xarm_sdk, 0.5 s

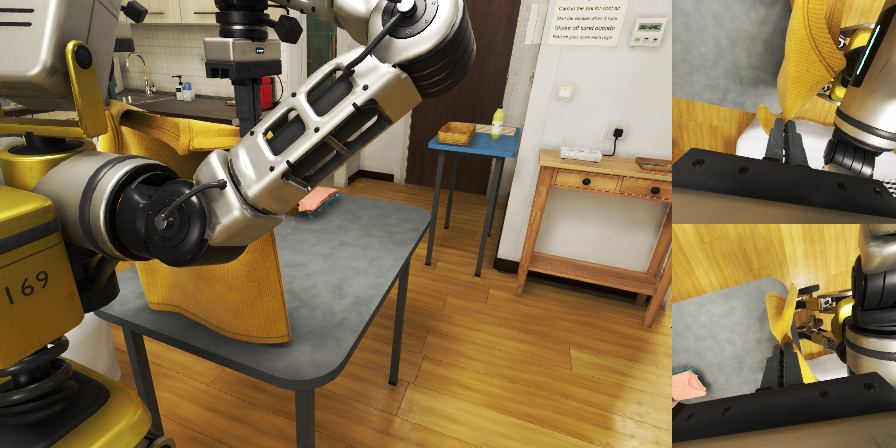R 228 -169 422, 0 0 -100, -100 1 0, 4. L 230 126 445, 0 0 -100, -100 1 0, 4. Base. Camera -270 -531 545, 83 37 -41, 42 -91 2
right.set_servo_cartesian([227.7, -168.6, 422.3, -179.9, 0.2, -90.6])
right.set_gripper_position(27)
left.set_servo_cartesian([229.9, 125.9, 444.8, 180.0, 0.0, -90.3])
left.set_gripper_position(30)
base.move(0.0, 0.0, 0.0)

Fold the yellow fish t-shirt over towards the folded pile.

right.set_servo_cartesian([209.7, -170.2, 435.7, -180.1, 0.1, -90.6])
right.set_gripper_position(0)
left.set_servo_cartesian([212.0, 123.0, 460.1, 179.9, -0.1, -90.2])
left.set_gripper_position(28)
base.move(0.1, 0.0, 0.0)
